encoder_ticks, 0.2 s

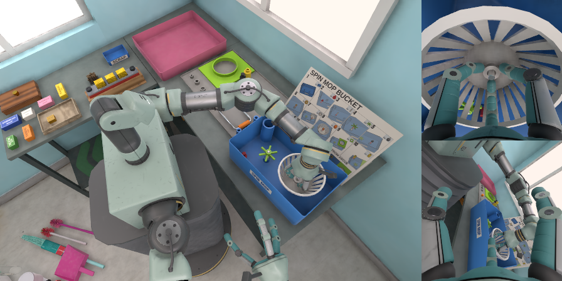R joints 78 100 -91 126 -26 75 126, 263 -252 291, -1 100 -7, 93 4 38, 142, tips 0 -82 147, 71 41 147, -71 41 147. L joints 93 -9 -103 61 -109 94 -65, 530 -116 93, 0 -1 -100, -25 -97 1, 32, tips 0 24 147, 21 -12 147, -21 -13 146. Torso joints 339. Base. Camera 161 -353 984, 10 50 -86, 95 -31 -8
2934,3185,1010,3487,1755,2897,3477,142,0,-82,147,71,41,147,-71,41,147,3109,1950,876,2741,809,3123,1313,32,0,24,147,21,-12,147,-21,-13,146,339,0,0,2048

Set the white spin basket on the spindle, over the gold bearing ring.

2934,3185,1011,3488,1755,2896,3478,142,0,-82,147,71,41,147,-71,41,147,3157,1966,889,2765,828,3156,1303,40,0,28,147,25,-13,146,-25,-14,146,339,0,0,2048
